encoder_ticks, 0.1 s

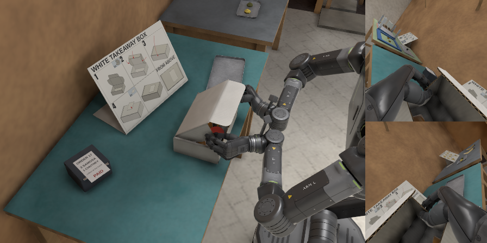R joints 50 27 -89 110 -42 -110 172, 505 -116 125, 98 18 -11, 20 -96 17, 0, tips 17 36 124, 24 53 126, 6 50 124, -10 43 56, -22 42 51. L joints 47 28 -85 110 -44 -107 171, 505 126 123, 98 -18 -11, -20 -97 -17, 0, tips 16 -37 124, 24 -53 126, 7 -51 125, -10 -43 56, -22 -42 51. Torso joints 276. Base. Camera 299 930 1065, 25 -65 -72, -94 -35 -1
2622,2351,1033,3295,1575,797,4009,0,17,36,124,24,53,126,6,50,124,-10,43,56,-22,42,51,2584,2367,1075,3302,1547,826,3992,0,16,-37,124,24,-53,126,7,-51,125,-10,-43,56,-22,-42,51,276,0,0,2048

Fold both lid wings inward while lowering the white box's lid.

2611,2350,1038,3290,1564,807,4007,0,16,45,121,21,42,123,6,49,123,-10,43,56,-21,41,51,2578,2367,1074,3298,1536,833,3993,0,15,-46,121,21,-42,122,6,-46,122,-10,-43,56,-22,-42,51,276,0,0,2048
